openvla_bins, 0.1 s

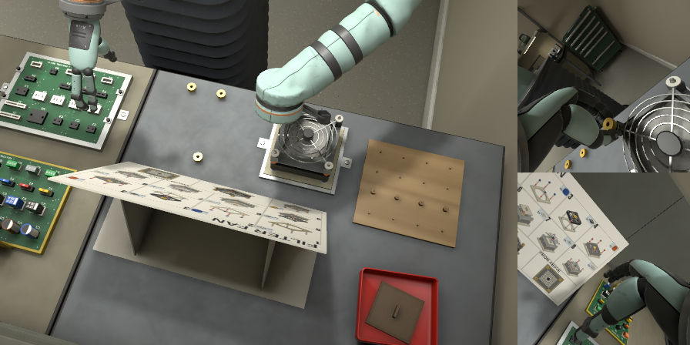R -261 -151 815, 0 39 92, -25 89 -38, 81, tips 13 -10 103, 18 89 104, 3 90 105. L 57 -138 969, -1 39 92, -13 91 -39, 15, tips 12 -24 104, 20 -52 105, 5 -52 105. Base. Camera 933, 0 -39 -92

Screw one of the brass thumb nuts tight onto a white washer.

128 128 128 128 128 128 255 128 128 128 128 128 128 128 128 128 128 128 128 128 110 88 59 128 128 128 128 127 128 128 127 128 128 128 128
